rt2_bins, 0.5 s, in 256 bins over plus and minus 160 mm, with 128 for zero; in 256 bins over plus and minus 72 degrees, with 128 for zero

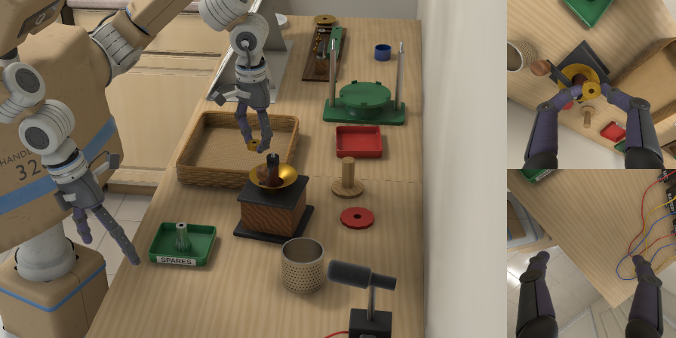R 349 -150 200, 27 11 -96, 94 -26 24, 126, tips 0 -74 146, 0 74 147. L 381 266 192, 0 1 -100, -90 43 0, 23, tips 0 20 145, 0 -20 146. Base. Camera 1130 -925 1025, -45 71 -54, 86 52 -3

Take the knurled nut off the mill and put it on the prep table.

0 128 128 128 128 128 128 0 128 128 128 128 128 128 81 119 88 128 128 52 238 128 128 128 128 128 128 128 128 128
